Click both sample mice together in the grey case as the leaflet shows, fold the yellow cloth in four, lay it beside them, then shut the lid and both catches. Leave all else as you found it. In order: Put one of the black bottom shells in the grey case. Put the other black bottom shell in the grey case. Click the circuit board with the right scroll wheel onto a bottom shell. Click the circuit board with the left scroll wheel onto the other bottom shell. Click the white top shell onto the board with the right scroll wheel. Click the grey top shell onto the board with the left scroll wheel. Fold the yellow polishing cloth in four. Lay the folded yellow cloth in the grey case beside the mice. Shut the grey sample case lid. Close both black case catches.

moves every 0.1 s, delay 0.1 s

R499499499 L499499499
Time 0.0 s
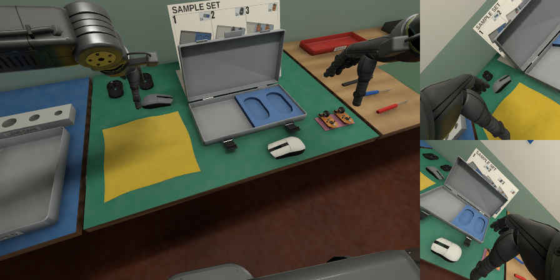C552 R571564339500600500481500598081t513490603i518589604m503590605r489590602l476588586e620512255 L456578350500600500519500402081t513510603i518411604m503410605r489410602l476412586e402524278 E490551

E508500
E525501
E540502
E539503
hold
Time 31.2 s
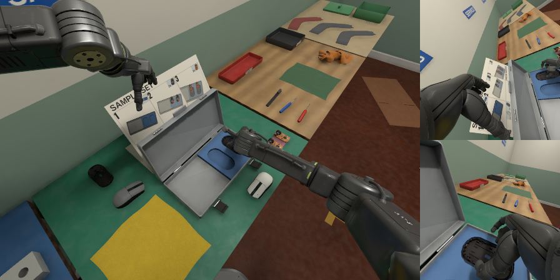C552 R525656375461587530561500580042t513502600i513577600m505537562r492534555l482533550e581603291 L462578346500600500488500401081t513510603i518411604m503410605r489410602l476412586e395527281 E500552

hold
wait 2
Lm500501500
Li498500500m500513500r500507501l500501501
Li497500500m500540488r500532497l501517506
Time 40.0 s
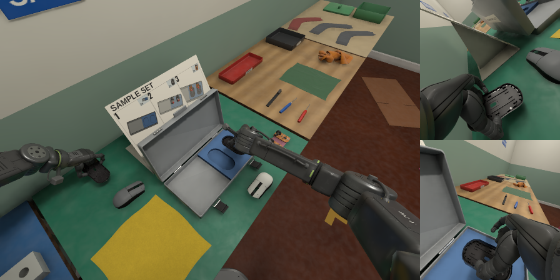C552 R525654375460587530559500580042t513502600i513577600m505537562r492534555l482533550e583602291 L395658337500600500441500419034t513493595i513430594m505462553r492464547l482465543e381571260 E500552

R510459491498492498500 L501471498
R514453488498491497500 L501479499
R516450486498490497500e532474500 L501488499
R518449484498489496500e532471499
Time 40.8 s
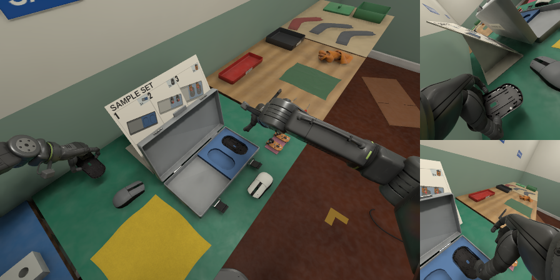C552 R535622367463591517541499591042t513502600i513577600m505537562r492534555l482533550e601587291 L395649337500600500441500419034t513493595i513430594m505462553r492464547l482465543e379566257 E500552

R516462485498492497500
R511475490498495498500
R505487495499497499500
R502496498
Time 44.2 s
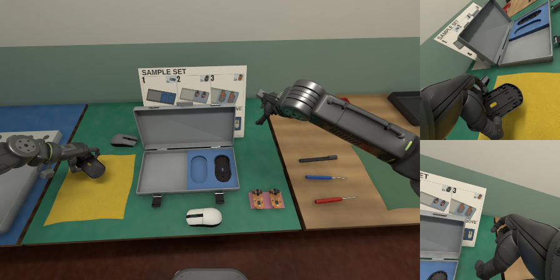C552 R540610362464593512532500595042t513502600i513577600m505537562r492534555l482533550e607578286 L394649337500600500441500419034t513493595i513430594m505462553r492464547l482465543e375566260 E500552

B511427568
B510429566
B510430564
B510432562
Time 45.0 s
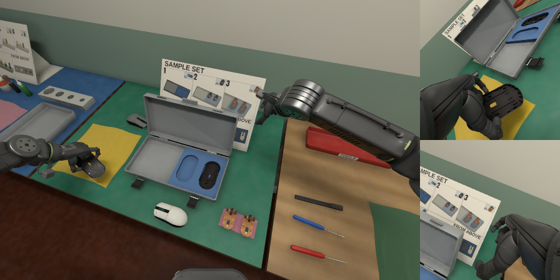C552 R540610363464593512532500595042t513502600i513577600m505537562r492534555l482533550e607578287 L394649337500600500441500419034t512493595i513430594m505462553r492464547l482465543e376566259 E500552

B507448548
B506452544
B505457540
B504461536
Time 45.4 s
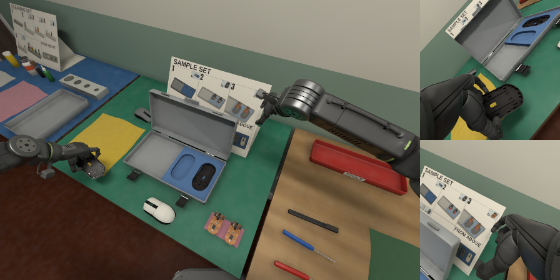C552 R540610362464593512532500595042t513502600i513577600m505537562r492534555l482533550e607578287 L394649337500600500441500419034t512493595i513430594m505462553r492464547l482465543e376566258 E500552

B504466532
B503471527
B503476522
R499499499 Lt501492499i500507499 B502481517
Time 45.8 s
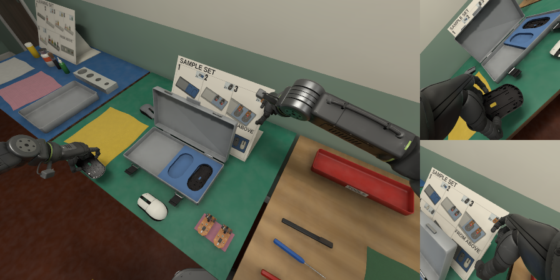C552 R540610362464593512532500595042t513502600i513577600m505537562r492534555l482533550e608578288 L394649337500600500441500419034t512493595i513430594m505462553r492464547l482465543e377566258 E500552

B501486513
B501491508
hold
hold
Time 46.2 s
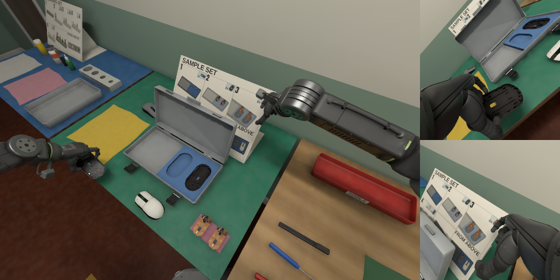C552 R540610362464593512532500595042t513502600i513577600m505537562r492534555l482533550e608578289 L394649337500600500441500419034t512493595i513430594m505462553r492464547l482465543e378566257 E500552

hold
hold
hold
hold
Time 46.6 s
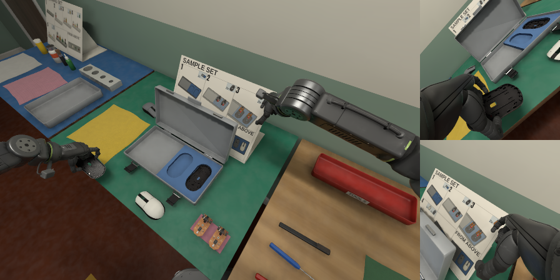C552 R540610362464593512532500595042t513502600i513577600m505537562r492534555l482533550e609578289 L395649337500600500441500419034t512493595i513430594m505462553r492464547l482465543e379566257 E500552

L502489499500496499500
L502479499499492499500
L503466500499486498500
L506457500498482497500
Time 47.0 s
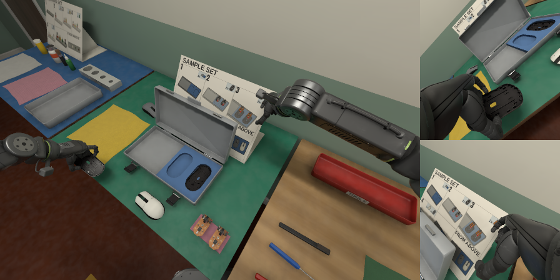C552 R540610362464593512532500595042t513502600i513577600m505537562r492534555l482533550e609578289 L395645337501600499446500416034t512493595i513430594m505462553r492464547l482465543e378564255 E500552

L512451501498479496500
L518450501498478495500
L527454502498477495500
L535460504499476495500
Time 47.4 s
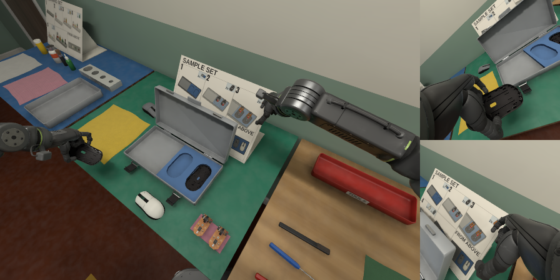C552 R540610362464593512532500595042t513502600i513577600m505537562r492534555l482533550e609578289 L399629338506600498468500405034t512493595i513430594m505462553r492464547l482465543e376558250 E500552

L544470506499476495500
L550482506499476494500
L554494506500476494500
L555503506500477494500
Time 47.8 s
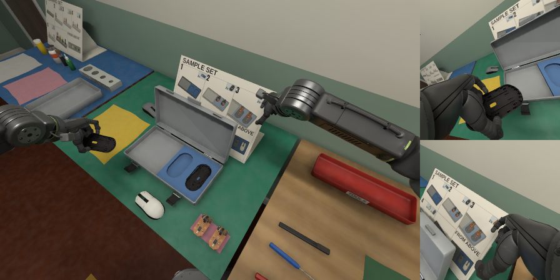C552 R540610362464593512532500595042t513502600i513577600m505537562r492534555l482533550e609578289 L414620340512599499496500400034t512493595i513430594m505462553r492464547l482465543e376557250 E500552

L554509506501477495500e513513537
L553514505501477495500e517515541
L552517505502476495500e522519544
L552520504502476495500e526522545
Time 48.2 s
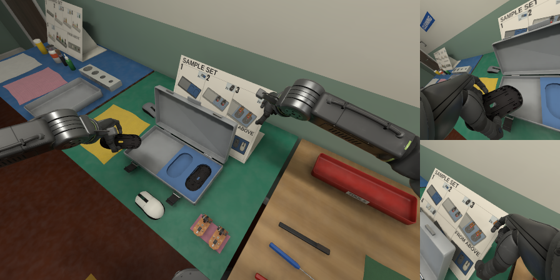C552 R540610362464593512532500595042t513502600i513577600m505537562r492534555l482533550e609578289 L433623343518598504524499403034t512493595i513430594m505462553r492464547l482465543e380561262 E500552

L551522504503476495500
L551524504503476495500
L549526504503477495500
L548529504503477495500e546529540
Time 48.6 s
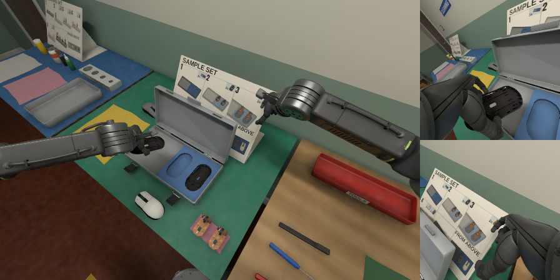C552 R540610362464593512532500595042t513502600i513577600m505537562r492534555l482533550e609578289 L450631346521597512550500414034t512493595i513430594m505462553r492464547l482465543e389570277 E500552

L546533503503477496500e552511546
L542536502503477496500e559491552
L532536502504478497500e559484547
L522534502504480498500e554491535
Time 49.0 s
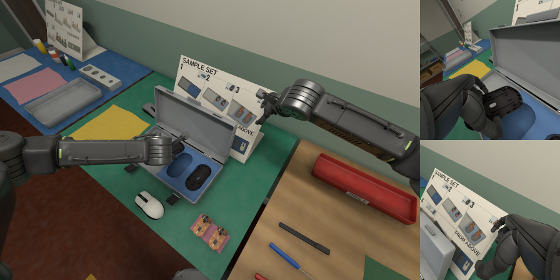C552 R540610362464593512532500595042t513502600i513577600m505537562r492534555l482533550e609578289 L466643348522595521572499430034t512493595i513430594m505462553r492464547l482465543e406575293 E500552

L513528501503485499500e541500521
L507522499502489499500e527505511
L502513498
L500506498500497499500
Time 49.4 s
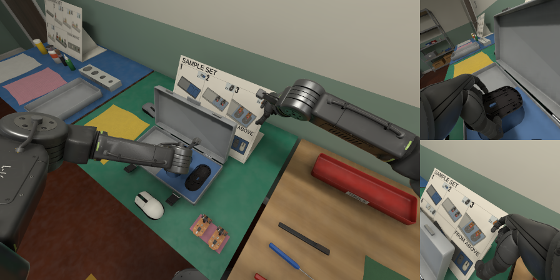C552 R540610362464593512532500595042t513502600i513577600m505537562r492534555l482533550e608578288 L470653349519594528583500444034t512493595i513430594m505462553r492464547l482465543e420574303 E500552

L500501499
hold
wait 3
L498500499
hold
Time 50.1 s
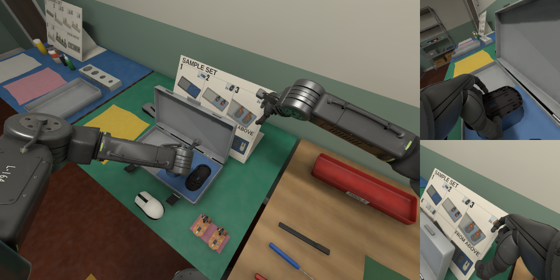C552 R540610362464593512532500595042t513502600i513577600m505537562r492534555l482533550e609578289 L471654349519594529584500446034t512493595i513430594m505462553r492464547l482465543e422574303 E500552

hold
hold
L499503499503500499500
L500507499507500497500
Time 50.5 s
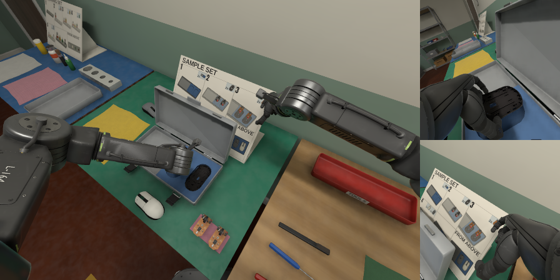C552 R540610362464593512532500595042t513502600i513577600m505537562r492534555l482533550e609578289 L470654349519594529584500446034t512493595i513430594m505462553r492464547l482465543e421574303 E500552

L500512498511500495500
L501516498513501493500
L500518498512501493500e495526487
L500519498509501494500e495528485
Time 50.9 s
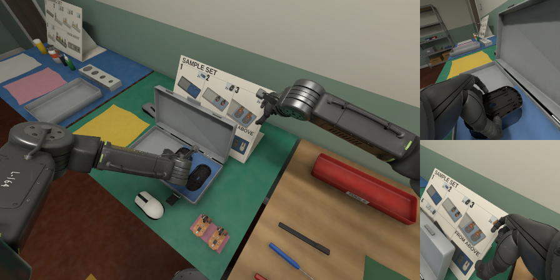C552 R540610362464593512532500595042t513502600i513577600m505537562r492534555l482533550e609578289 L471659349524588540584502445034t512493595i513430594m505462553r492464547l482465543e421578301 E500552

L500517498e497525486
L500514498503500499500e500520489
L500511499e501515492
L500510499e501513493
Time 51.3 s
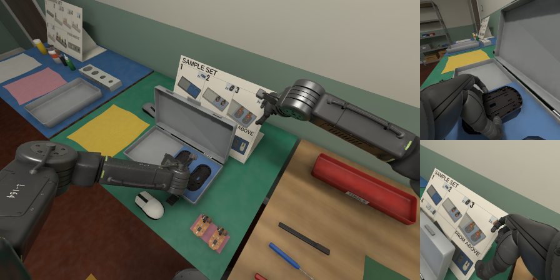C552 R540610362464593512532500595042t513502600i513577600m505537562r492534555l482533550e609578289 L471665349527585545583502445034t512493595i513430594m505462553r492464547l482465543e420587297 E500552

L500507499e500510494
L499505498e499509494
L498503497e498508493
Le497508493
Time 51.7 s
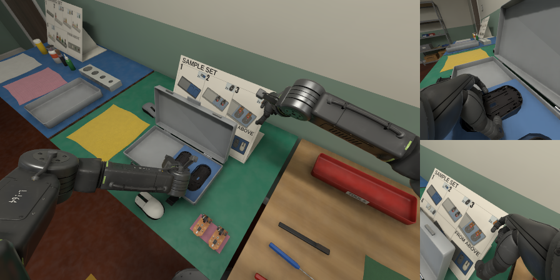C552 R540610362464593512532500595042t513502600i513577600m505537562r492534555l482533550e609578289 L471667349527585545583502445034t514492594i513429595m505462553r492464547l482465543e420591295 E500552

L498502497
L498501496t497493500e497506494
L498501497e498505496
hold
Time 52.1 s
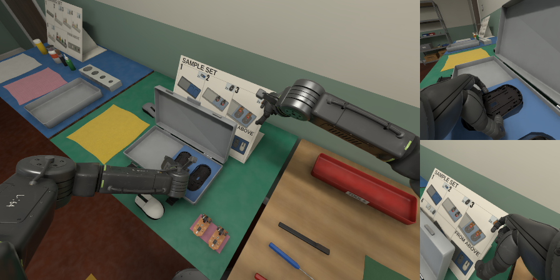C552 R540610362464593512532500595042t513502600i513577600m505537562r492534555l482533550e609578289 L470667348528585545584502445034t516492595i513429595m505462553r492464547l482465543e418593292 E500552

L499501498t495493499
hold
hold
L500499499500500500500
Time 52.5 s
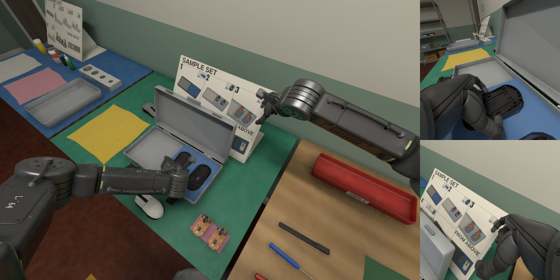C552 R540610362464593512532500595042t513502600i513577600m505537562r492534555l482533550e609578289 L470667348528585545584502445034t515492594i513429595m505462553r492464547l482465543e418593292 E500552

hold
hold
L499500499t497493500i502508499
L500499499
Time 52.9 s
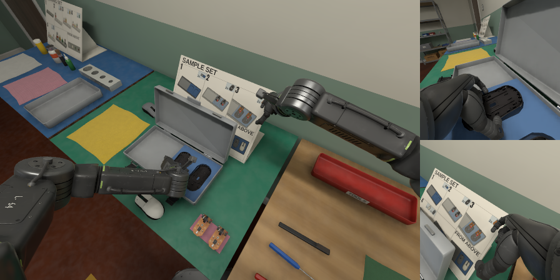C552 R540610362464593512532500595042t513502600i513577600m505537562r492534555l482533550e609578289 L470667348528585545584502445034t513492594i513429595m505462553r492464547l482465543e418593292 E500552

hold
hold
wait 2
L499501498t499497500i500504499
Lt500501500i500501500e500504497
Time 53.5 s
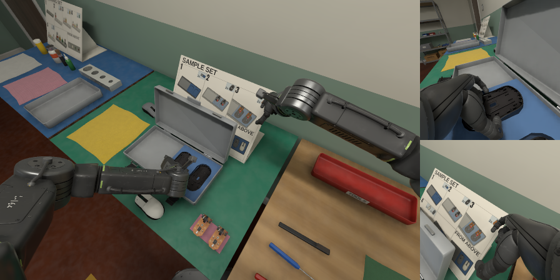C552 R540610362464593512532500595042t513502600i513577600m505537562r492534555l482533550e609578289 L470666348528585545584502445034t512492595i514429595m505462553r492464547l482465543e418593292 E500552

L499502498t500501501i500499501
L499501498500500501500t499502503i500498503
L500501499t498503504i500497504
Lt497504505i500497504
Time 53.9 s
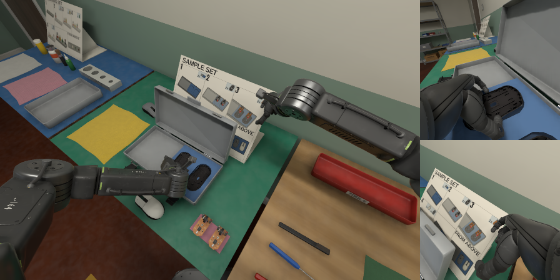C552 R540610362464593512532500595042t513502600i513577600m505537562r492534555l482533550e609578289 L470667348528585545584502445034t514492595i514428596m505462553r492464547l482465543e417594291 E500552

Lt495505504i500497503
Lt494507503i500497502
Lt494508502i500498502
Lt493509501
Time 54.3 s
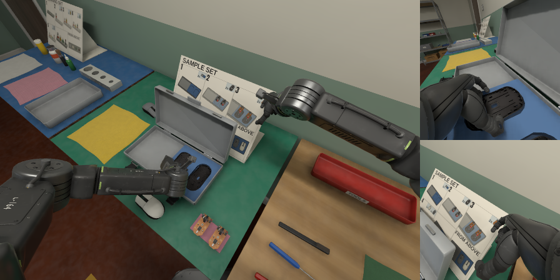C552 R540610363464593512532500595042t513502600i513577600m505537562r492534555l482533550e609578289 L470666348528585545584502445035t514491600i514425600m505462553r492464547l482465543e417594292 E500552

Lt493509500
L502503499t493510499e502506497
L503501499t492510499e501507496
L504500497t492511498i500500499
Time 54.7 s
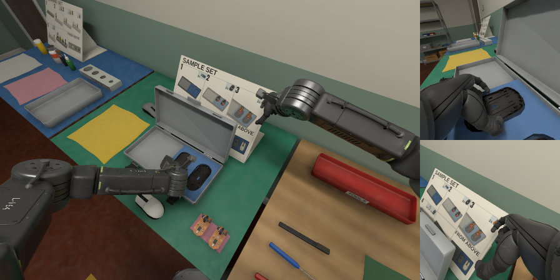C552 R540610363464593512532500595042t513502600i513577600m505537562r492534555l482533550e609578289 L470666348527585545584502445036t514492600i514424601m505462553r492464547l482465543e417594291 E500552

L505500496t492511498
L505500495t493512498i500501499
L502500497500501500500
L498501500t495513499
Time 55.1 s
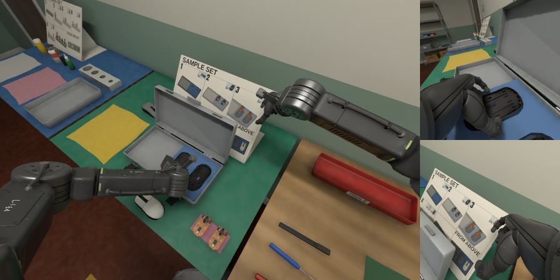C552 R540610362464593512532500595042t513502600i513577600m505537562r492534555l482533550e609578289 L471665347527585545584502446036t511492599i514425600m505462553r492464547l482465543e417595290 E500552

L495501502t495512498
L495502503
L497501501t495502499
L500499499t496499500
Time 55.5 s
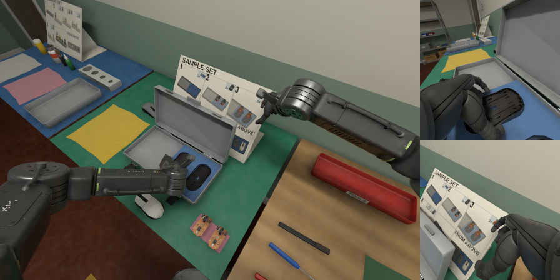C552 R540610362464593512532500595042t513502600i513577600m505537562r492534555l482533550e609578289 L470665348528585545583502445047t510503598i514425600m505462553r492464547l482465543e416595290 E500552

L502494497t497496500
L502487497t498495500
L503478498t501496500i500499500m500500501r500500501l500500501e501477516
L502472499t504498501i499499500m500501504r500501504l500501503e505456530
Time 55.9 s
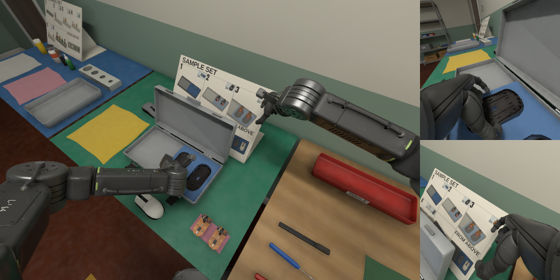C552 R540610362464593512532500595042t513502600i513577600m505537562r492534555l482533550e609578289 L470662348528585545583502445043t508499598i514425600m505462553r492464547l482465543e415594289 E500552

L500475500t505499502i499498500m500502506r500501503l501502504e508452531
L498484500t504500501m500501506r500502505l500501503e505468519
Li499499500m500500505r500500503
Lr499499503l500500501
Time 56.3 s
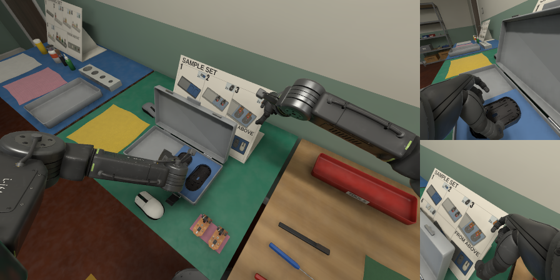C552 R540610362464593512532500595042t513502600i513577600m505537562r492534555l482533550e608578288 L470655348528585545583502445042t512498599i513423600m505464559r492466552l482466547e416581298 E500552

Lt500501500m500500502r500500503l501501503
Lr500500502l500500501
Lt500501501i500499501m500500501
Lt500503503i500496503
Lt501507504i500492504
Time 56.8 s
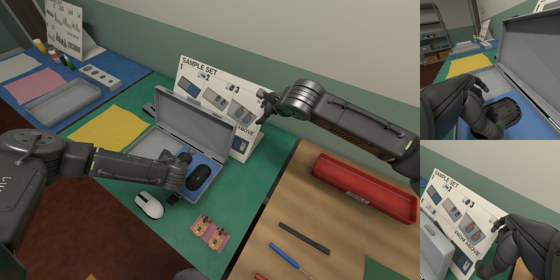C552 R540610362464593512532500595042t513502600i513577600m505537562r492534555l482533550e609578289 L470655348528585545583502445043t513499600i513422601m505464562r492465555l481466548e417580298 E500552

Lt501510503i500493503r500501500l501501501
Lt500509502i500493501r500501501l501501502
hold
Lt499502500
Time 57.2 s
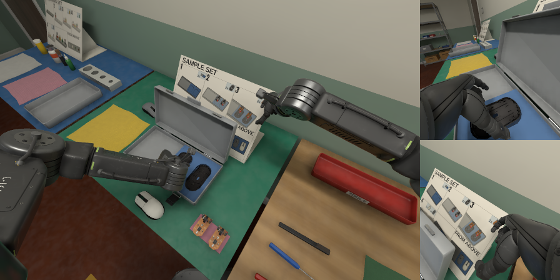C552 R540610362464593512532500595042t513502600i513577600m505537562r492534555l482533550e609578289 L470655348528585545583502445059t513510603i513412604m505463562r492466555l482467549e417580298 E500552

hold
hold
L500499500497500502500t500495501i500505501
L500499500494500504500t500489501i500510501e507494506
L501500501490500507500t500489501i500511501
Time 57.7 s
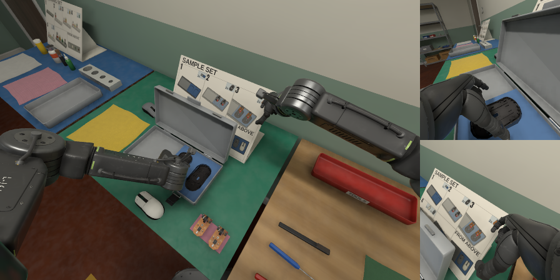C552 R540610362464593512532500595042t513502600i513577600m505537562r492534555l482533550e609578289 L470655348527586543583502445057t513508604i513414605m505463562r492466556l482467550e417580299 E500552

L501502502487500509500t500488500i500513500e517488512
L502504502485500510500t500488500i500513500
L502505502484499511500t500488500i500512500e525488514
L502505501483499511500t500487500i500512500e526489513
